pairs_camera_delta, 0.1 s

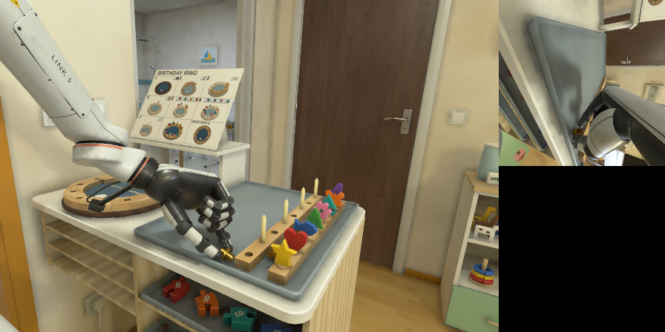R -61 163 578, 60 76 -23, 46 -9 88, 7, tips 21 47 176, 22 88 178, 9 62 106, -14 57 94, -31 56 85. Base. Camera 326, 4 -97 -24

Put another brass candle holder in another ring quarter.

position x=+0 y=+1 z=+0 rotation rx=-0.1 ry=+0.5 rz=+0.1 grip=+6 thumb thumb_x=+2 thumb_y=-5 thumb_z=+1 index index_x=+1 index_y=+1 index_z=+0 middle middle_x=+0 middle_y=+0 middle_z=+0 little little_x=+0 little_y=+0 little_z=+0 | base forward=+0 left=+0 turn_left=+0.0
